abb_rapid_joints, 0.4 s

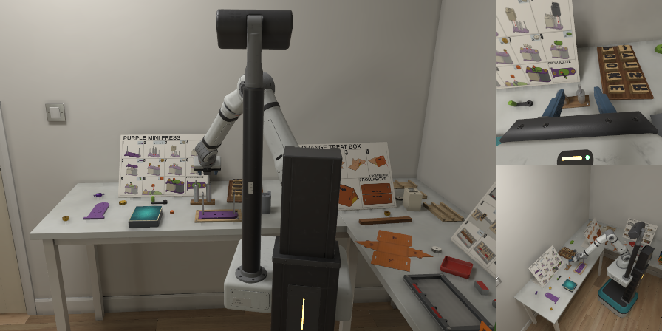R joints -51 30 110 -95 28 -57, 540 428 159, 74 17 -65, 22 -98 0, 56. Torso joints 443. Base. Camera -1060 16 711, 94 14 -30, 15 -99 1
MoveAbsJ [-51.1,30.0,109.8,-94.8,28.3,-57.2], vmax, fine, tool0;
g_MoveTo 56.3;
Set_torso [443.4];
Set_base [0.0,0.0,0.0];

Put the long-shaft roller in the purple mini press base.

MoveAbsJ [-49.2,36.2,106.7,-102.5,27.6,-50.1], vmax, fine, tool0;
